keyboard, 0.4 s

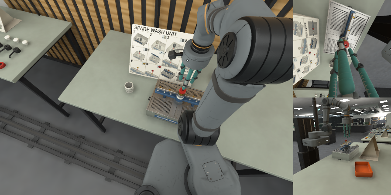R 180 529 384, 0 100 0, 63 0 -77, 46. Base. Camera 1579, 0 87 49, 100 0 0

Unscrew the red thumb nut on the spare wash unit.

B 0 -9 1.7
